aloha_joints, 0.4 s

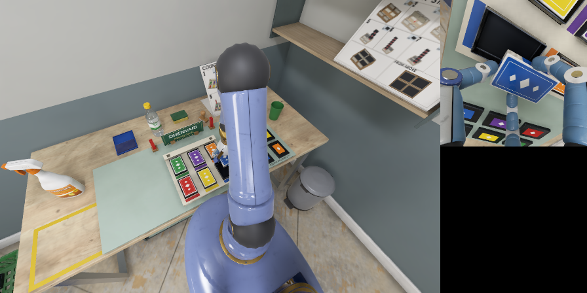R joints 15 27 -7 131 9 22 -29, 382 -121 72, 1 0 -100, 100 0 1, 55, tips 0 -32 145, 33 16 146, -34 17 146. Torso joints 544. Base. Camera 5 116 780, 52 -28 -81, -47 -88 0
[0.258, 0.472, -0.118, 2.282, 0.160, 0.386, -0.514, 0.39, 0.000, -0.032, 0.145, 0.033, 0.016, 0.146, -0.034, 0.017, 0.146, 0.544, 0.000, 0.000, 0.000]

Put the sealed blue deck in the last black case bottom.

[0.248, 0.422, -0.100, 2.429, 0.168, 0.296, -0.512, 0.29, 0.000, -0.030, 0.145, 0.024, 0.013, 0.144, -0.024, 0.014, 0.145, 0.544, 0.000, 0.000, 0.000]
